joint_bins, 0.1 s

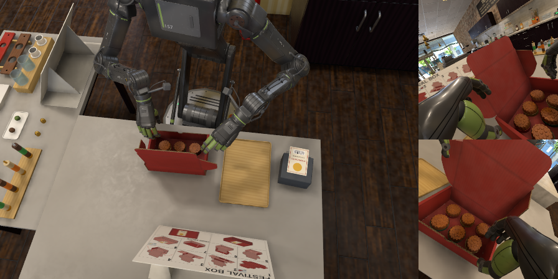R joints 35 21 -51 117 24 -90 50, 425 -13 905, -9 13 -99, 97 25 -6, 45, tips 16 19 124, 21 78 125, 5 80 125, -12 80 122, -27 82 109. L joints 1 50 -4 121 63 -45 7, 460 228 961, 26 -39 -88, -86 31 -40, 65, tips 15 -7 124, 24 -87 125, 6 -87 126, -10 -40 66, -21 -39 60. Torso joints 458. Base. Camera 917 401 2011, -41 -16 -90, -29 96 -4

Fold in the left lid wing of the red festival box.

128 120 118 121 120 126 129 107 128 131 128 128 125 128 128 127 129 128 126 128 129 127 128 125 128 135 116 165 135 87 198 128 130 128 128 126 128 128 125 128 128 128 128 128 128 128 129 128 128 128
